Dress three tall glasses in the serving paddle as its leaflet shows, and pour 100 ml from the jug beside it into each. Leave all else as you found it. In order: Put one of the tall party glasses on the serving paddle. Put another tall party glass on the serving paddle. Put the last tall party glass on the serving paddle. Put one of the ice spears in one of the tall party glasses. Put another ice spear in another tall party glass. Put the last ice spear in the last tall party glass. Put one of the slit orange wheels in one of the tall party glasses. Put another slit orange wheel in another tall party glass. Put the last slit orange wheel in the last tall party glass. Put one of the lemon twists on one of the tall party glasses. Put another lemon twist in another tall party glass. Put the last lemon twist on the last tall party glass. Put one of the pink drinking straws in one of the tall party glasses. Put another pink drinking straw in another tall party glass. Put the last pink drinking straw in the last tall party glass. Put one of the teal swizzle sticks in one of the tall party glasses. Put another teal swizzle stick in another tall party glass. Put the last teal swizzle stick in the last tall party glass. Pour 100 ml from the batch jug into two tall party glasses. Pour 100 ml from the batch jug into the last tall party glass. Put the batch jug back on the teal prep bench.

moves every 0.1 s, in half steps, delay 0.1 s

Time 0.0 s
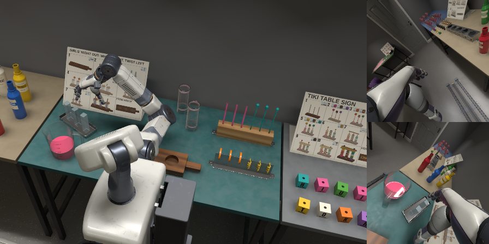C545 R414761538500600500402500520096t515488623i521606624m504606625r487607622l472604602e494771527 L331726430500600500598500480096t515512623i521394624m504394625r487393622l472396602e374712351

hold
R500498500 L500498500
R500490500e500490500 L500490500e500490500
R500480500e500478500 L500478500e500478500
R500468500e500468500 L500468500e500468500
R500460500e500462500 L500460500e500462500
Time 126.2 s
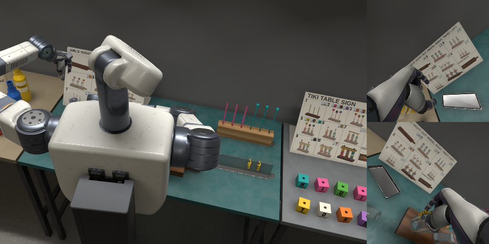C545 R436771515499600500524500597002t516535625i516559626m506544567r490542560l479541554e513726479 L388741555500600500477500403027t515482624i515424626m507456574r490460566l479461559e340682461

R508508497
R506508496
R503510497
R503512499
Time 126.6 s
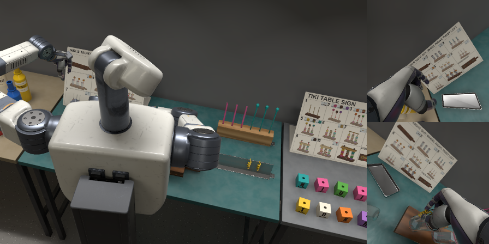C545 R437773514499600500524500597002t516535625i516559626m506544567r490542560l479541554e514727479 L388741555500600500477500403027t515482624i515424626m507456574r490460566l479461559e340682461

R502514501
R502512501
R500512500
R500512500
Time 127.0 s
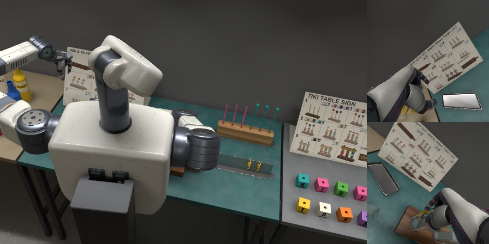C545 R437775514499600500524500597002t516535625i516559626m506544567r490542560l479541554e515728478 L388741555500600500477500403027t515482624i515424626m507456574r490460566l479461559e340682461

R498512499
R498512499
R500508500
hold
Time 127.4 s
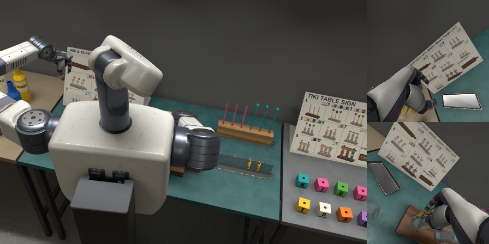C545 R437778514499600500524500597002t516535625i516559626m506544567r490542560l479541554e514729477 L388741555500600500477500403027t515482624i515424626m507456574r490460566l479461559e340682461

hold
R500500500
hold
Rt500503499i500497499
Rt500501500i500499500
Rt500498500i500502500
Rt500496500i499504500
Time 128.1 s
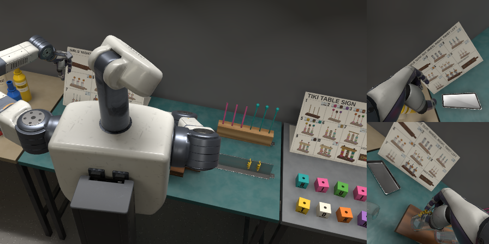C545 R437778514499600500524500597002t516534625i516559626m506544567r490542560l479541554e514729477 L388741555500600500477500403027t515482624i515424626m507456574r490460566l479461559e340682461

Rt500494500i499506500m500500501r500500501l500500501
Rm500499503r500499503l500499502
Rt500498500i500502500m500499505r500499504l500498503
Rr500498503l500498503
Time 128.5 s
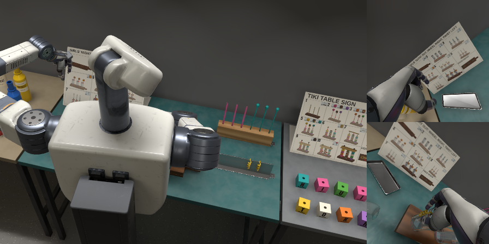C545 R437778514499600500524500597010t516529625i515565626m506544569r490541561l479540555e514729477 L388741555500600500477500403027t515482624i515424626m507456574r490460566l479461559e340682461

Rr500500502
Rm500501502r500500502l501500502
R500490500
R500468500l500501501
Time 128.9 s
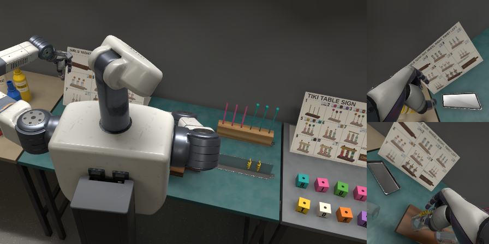C545 R437778514499600500524500597010t516529625i515565626m506543573r490540565l479538559e514729477 L388741555500600500477500403027t515482624i515424626m507456574r490460566l479461559e340682461

R509442499500498500500e512464524
R527424497500492500500t499500500e535444537
R555432495501486498500e569450533
R585462490500476500500e606474514
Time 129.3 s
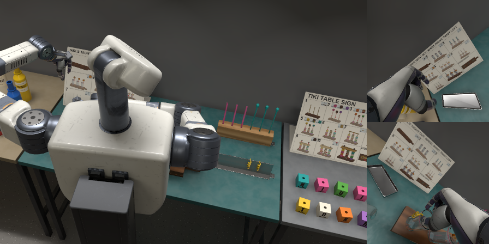C545 R440766514499600500521500598011t515529625i515565626m506544574r490540566l478539560e518723481 L387741555501600500477500403027t515482624i515424626m507456574r490460566l479461559e340682461

R610490486498470499500e636488498
R619502485498468499500
R617502484500468500500
R615504484500468500500
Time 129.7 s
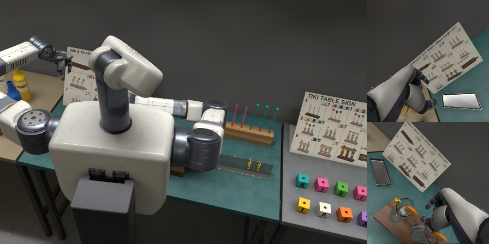C545 R462764511500600500501500600011t515529625i515565626m506544574r490540566l478539560e542719482 L388741555500600500477500403027t515482624i515424626m507456574r490460566l479461559e340683461

R615504484500468500500
R617504484498468499500
R617502484498468499500
R616502486500468500500
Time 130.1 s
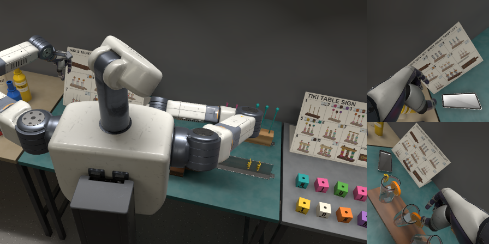C545 R483764508500600500481500598011t515529625i515565626m506544574r490540566l478539560e571715471 L387741555501600500477500403027t515482624i515424626m507456574r490460566l479461559e340683461

R615502486499468502500
R615502486499468502500e595438401
R617502484500468500500
R615502486500468500500
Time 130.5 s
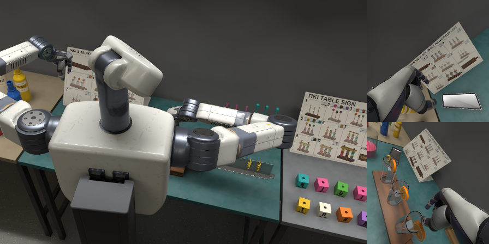C545 R509765505500600500457500590011t515529625i515565626m506544574r490540566l478539560e593705452 L388741555500600500477500403027t515482624i515424626m507456574r490460566l479461559e340683461

R615508484498468499500
R615510486500468500500
R616518486500466500500
R616522488500468500500
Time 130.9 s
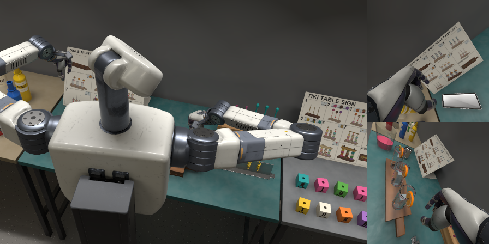C545 R532766502500600500438500578011t515529625i515565626m506544574r490540566l478539560e605694432 L388741555500600500477500403027t515482624i515424626m507456574r490460566l479461559e340682461

R614526488500468500500
R613528485500468500500
R611530484500466500500
R613530485500466500500
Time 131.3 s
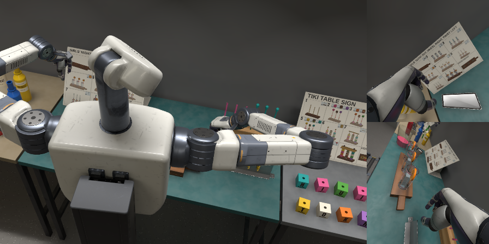C545 R555771499500600500422500563011t515529625i515565626m506544574r490540566l478539560e608689420 L388741555500600500477500403027t515482624i515424626m507456574r490460566l479461559e340682461

R613530485500468500500
R610530486500468500500
R610530486500468500500
R610530486500466500500e495512524
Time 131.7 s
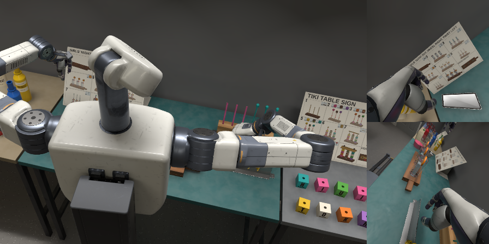C545 R578778496499600500410499544011t515529625i515565626m506544574r490540566l478539560e608690417 L388741555500600500477500403027t515482624i515424626m507456574r490460566l479461559e340682461

R607532487500468500500e493516536
R603534488501470498500
R581538490499476497500
R547540494
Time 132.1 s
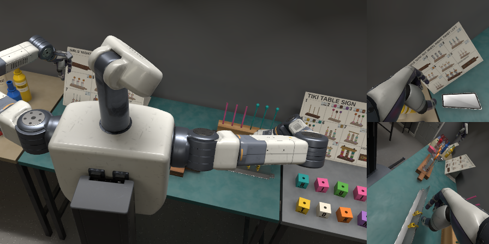C545 R599784493499600501403499524011t515529625i515565626m506544574r490540566l478539560e607693423 L388741555500600500477500403027t515482624i515424626m507456574r490460566l479461559e340683461

R518534498498494499500
R504518500
hold
hold
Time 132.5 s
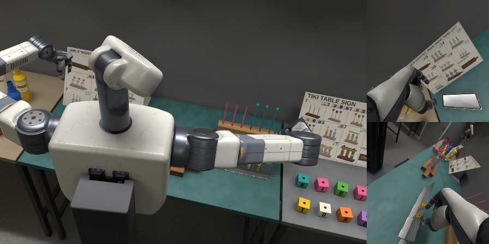C545 R603789493499600500402499520011t515529625i515565626m506544574r490540566l478539560e605698429 L388741555500600500477500403027t515482624i515424626m507456574r490460566l479461559e340683461

hold
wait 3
R500516500
R500534500
R499544502
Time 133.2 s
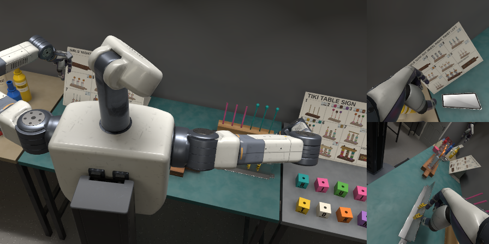C545 R603790493500600500402500520011t515529625i515565626m506544574r490540566l478539560e605698429 L388741555500600500477500403027t515482624i515424626m507456574r490460566l479461559e340683461

R500544504
R499540504
R499534502
R500520500
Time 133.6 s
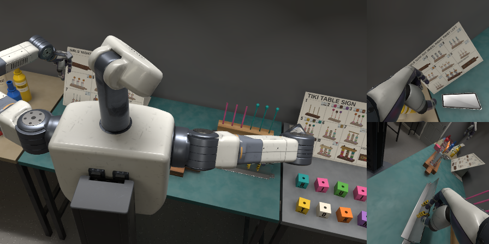C545 R603799493499600499402499520011t515529625i515565626m506544574r490540566l478539560e602704433 L388741555500600500477500403027t515482624i515424626m507456574r490460566l479461559e340683461

hold
Rt499500499
hold
hold
hold
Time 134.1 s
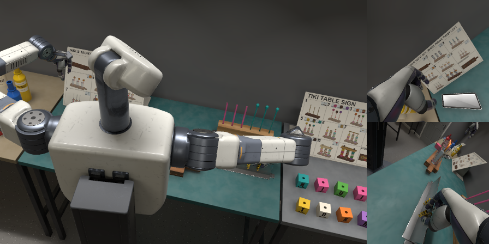C545 R603801493499600500402500520010t516529624i515565626m506544574r490540566l478539560e602705434 L388741555500600500477500403027t515482624i515424626m507456574r490460566l479461559e340683461

hold
Rt499503501i500493500
hold
Rt500504500i501492499
Rt499506500i501492500
hold
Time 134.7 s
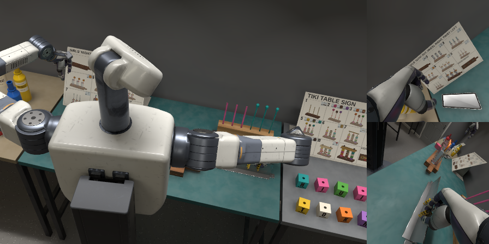C545 R603801493500600500402500520005t516531625i516558626m506544574r490540566l478539560e602705434 L388741555500600500477500403027t515482624i515424626m507456574r490460566l479461559e340683461

Rt500504499i501495498
Rt500507497i501493496m500500497r500500497l501500497
Ri501496497
R500490500t500506498i500498498m500500497r500500497
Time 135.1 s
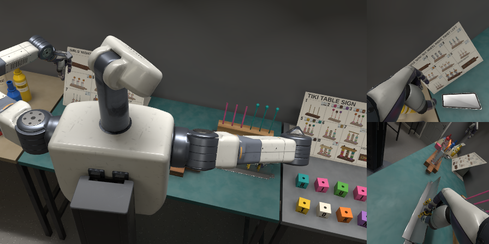C545 R603801493499600500402500520003t515531625i516555627m506544573r490540565l479539559e602705434 L388741555500600500477500403027t515482624i515424626m507456574r490460566l479461559e340683461

R500470500m500500497r500501498l500500498
R497450501500502500500t500504499i501495499m500500497r500501498l500501498
R490440503500504500500e517458472
R468440505500512500500e519452467
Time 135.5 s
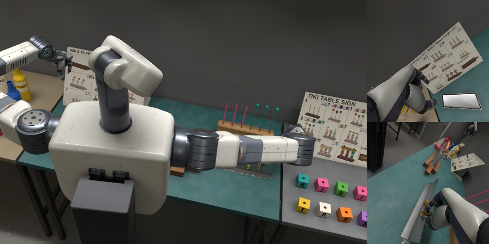C545 R603796493500600500402500521003t516533624i516557626m506544569r490541561l479540556e603702431 L388741555500600500477500403027t515482624i515424626m507456574r490460566l479461559e340683461

R438448506500524500500
R412452507500534500500
R398452509502538501500
R395452512501540503500
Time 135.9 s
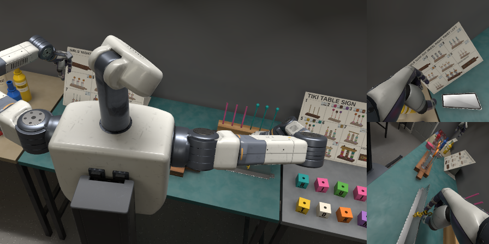C545 R595787494500600500405500532003t515533624i516557626m506544568r490541561l479540555e607693423 L388741555500600500477500403027t515482624i515424626m507456574r490460566l479461559e340682461

R395452512499542502500
R400454511499540502500
R400454511500540500500
R402456510500538500500
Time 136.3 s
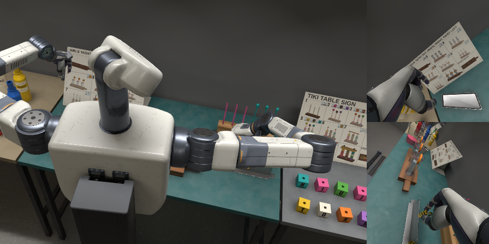C545 R572776497500600500419500559003t515533624i516557626m506544568r490541561l479540555e609688416 L388741555500600500477500403027t515482624i515424626m507456574r490460566l479461559e340682461

R404458511499538502500t501505499i501494498
R407460510499536502500t501506499m500500499r499501499l500500499
R407460510499536502500t501508498i501492497m500500498r499501498
R406458511500536500500m500500497r500501498l500501498e493506547
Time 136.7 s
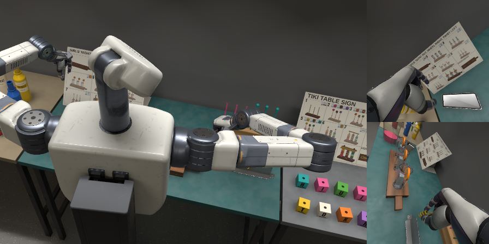C545 R552767498500600500437500578003t516532624i516556626m506544568r490541561l479540555e609688417 L388741555500600500477500403027t515482624i515424626m507456574r490460566l479461559e340682461

R403460513500538500500r500501498
R396464514500540500500
R390476514502540501500
R387486515502538501500
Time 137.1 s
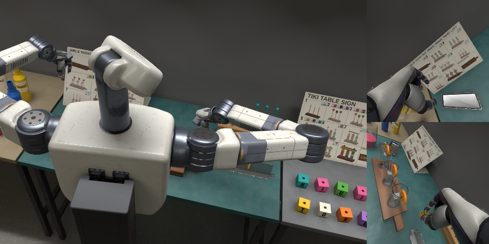C545 R532759501500600499459501591002t516533624i516556626m506544565r490542558l478541553e606690429 L388741555500600500477500403027t515482624i515424626m507456574r490460566l479461559e340682461

R386494512500536500500e433548626
R384500512500534500500e417548629
R386502512500532500500e400548623
R386504512500532500500e387550613
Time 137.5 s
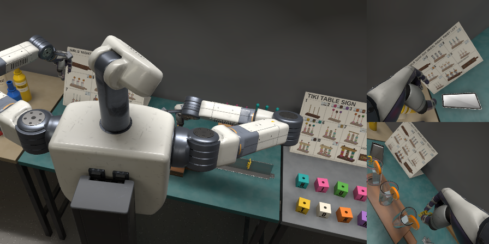C545 R509757503499600500483500598002t516533624i516556626m506544565r490542558l478541553e593700453 L388741555500600500477500403027t515482624i515424626m507456574r490460566l479461559e340682461

R386504512500532500500t501507498i501493498e374546602
R386504512500532500500i501494498e366542588
R387504511498530499500t501505499i501495499m500500501r500499501l500499501e361536573
R389504509499530497500m500500502e362532559
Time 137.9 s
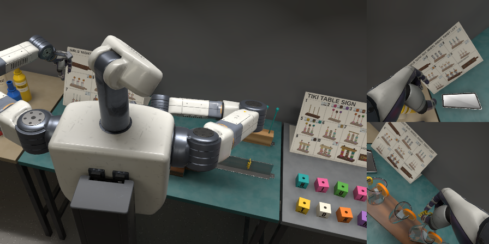C545 R486758506499600500505500600002t516533624i516557626m506544565r490542558l478541553e569709474 L388741555500600500477500403027t515482624i515424626m507456574r490460566l479461559e340682461

R411512509501524498500r500499502e386528536
R433524507502518501500l501500501e418524518
R467542502500510500500
R489550500
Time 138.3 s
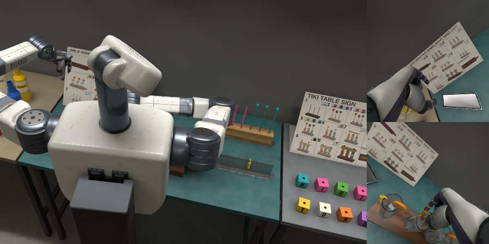C545 R468761508500600500523500597003t516533625i516557626m506544567r490541560l478540554e546715482 L387741555500600500477500403027t515482624i515424626m507456574r490460566l479461559e340682461

R502550501
R502542501
R500526500
hold
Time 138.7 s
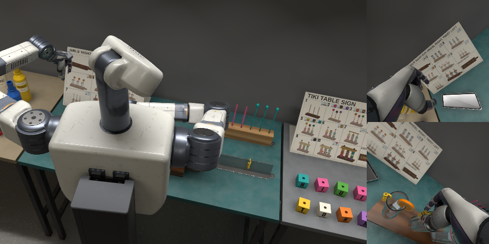C545 R466770508500600500524500597003t516533625i516557626m506544567r490541560l479541554e544720481 L388741555500600500477500403027t515482624i515424626m507456574r490460566l479461559e340682461

hold
hold
hold
hold
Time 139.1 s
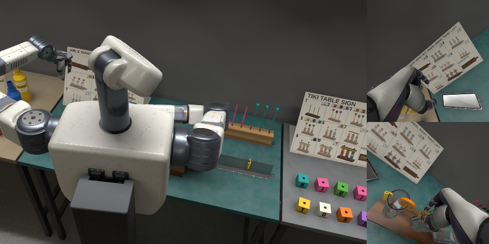C545 R466771508500600500524500597003t516533625i516557626m506544567r490541560l479541554e544720481 L388741555500600500477500403027t515482624i515424626m507456574r490460566l479461559e340682461

hold
R500500500
R504502500
R508506501
R509508499
R509510499
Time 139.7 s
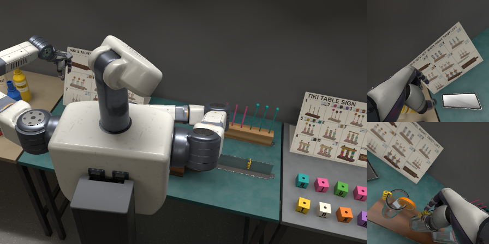C545 R467772508500600500524500597003t516533625i516557626m506544567r490541560l479541554e545721480 L388741555500600500477500403027t515482624i515424626m507456574r490460566l479461559e340682461

R504510500
R502512501
R500512500
R500514500
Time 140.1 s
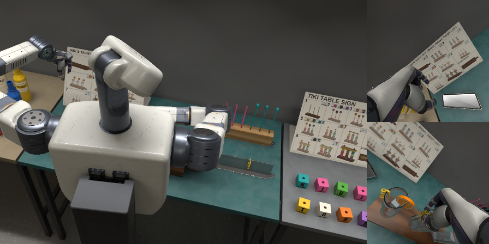C545 R468774508500600500524500597003t516533625i516557626m506544567r490541560l479541554e546721480 L388741555500600500477500403027t515482624i515424626m507456574r490460566l479461559e340682461

R500514500
R500512500
R500512500
R500512500
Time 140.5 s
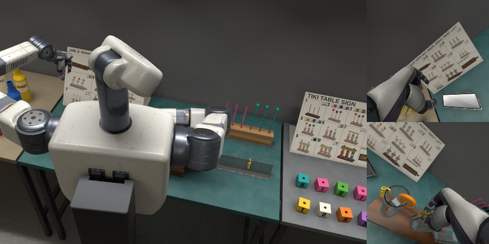C545 R468776508500600500524500597003t516533625i516557626m506544567r490541560l479541554e546723479 L388741555500600500477500403027t515482624i515424626m507456574r490460566l479461559e340682461

hold
hold
R500500500
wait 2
Rt500503499i500497499
Rt500501500i500499500
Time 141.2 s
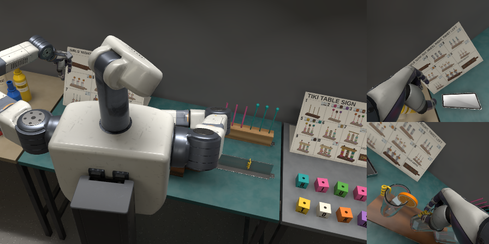C545 R468778508500600500524500597003t516533625i516557626m506544567r490541560l479541554e546723478 L388741555500600500477500403027t515482624i515424626m507456574r490460566l479461559e340682461

Rt500498500i500502500
Rt500496500i500504500
Rt500493500i499509499m500500501r500500501l500500501
Rt500495500i499508499m500500502r500499503l500499502
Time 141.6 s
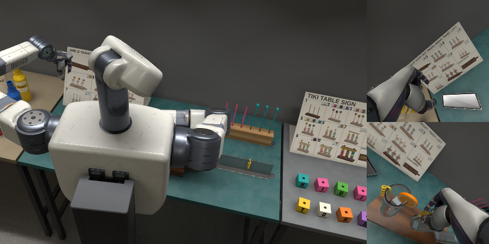C545 R468778508500600500524500597005t516531625i516558626m506544567r490541560l479541554e546723478 L388741555500600500477500403027t515482624i515424626m507456574r490460566l479461559e340682461

Rt499500500i499504500m500500502l500499504
Rm500500502r500499503l500499503
R500490500i500499500m500500502r500500502e500490504
R500468500m500500502r500500502l500500501e503480510
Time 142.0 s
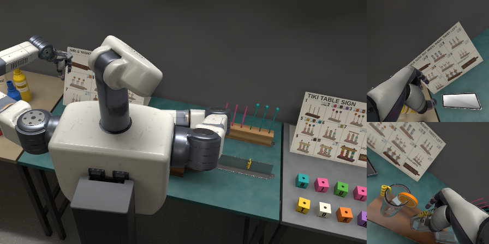C545 R468778508500600500524500597012t515527625i515566626m506544569r490540563l478539558e546723478 L388741555500600500477500403027t515482624i515424626m507456574r490460566l479461559e340682461

R507444498500498500500m500500502r500500502e512470513
R523426496500492500500m500500502l501500501
R551432496500482500500m500500502
R582460493500470500500m500500502
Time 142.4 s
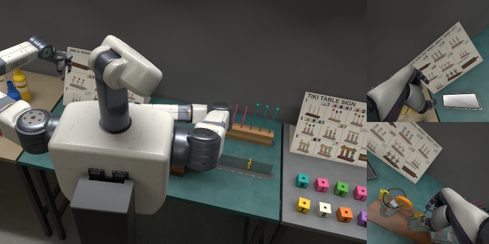C545 R470769507500600500522500598011t515528625i515565626m507544572r490540566l478539559e548718480 L387741555500600500477500403027t515482624i515424626m507456574r490460566l479461559e340682461

R604490490500462500500e634456450
R611502489500460500500e637454432
R611502489500460500500e634452416
R607502487499460502500e622452403
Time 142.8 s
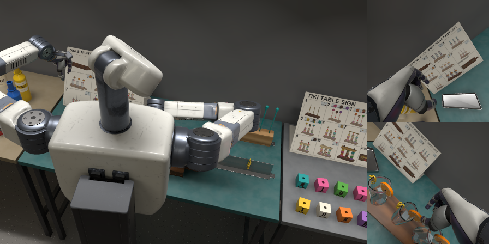C545 R489764506500600500498500600011t515528625i515565626m507544574r490540566l479539559e572709472 L388741555500600500477500403027t515482624i515424626m507456574r490460566l479461559e340682461

R607504487499460502500e611448392
R607504487500460500500e596446389
R611504489500460500500e579444389
R609506488500458500500
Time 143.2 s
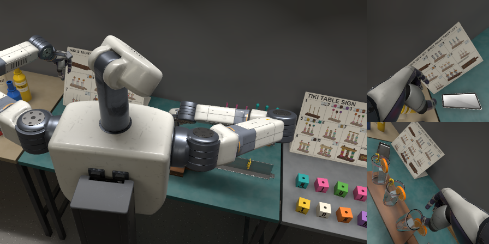C545 R508764504500600500474500597011t515528625i515565626m507544574r490540566l479539559e595699451 L388741555501600500477500403027t515482624i515424626m507456574r490460566l479461559e340682461

R609510488500458500500
R607516489500458500500
R604520490499462502500
R597524492500464500500
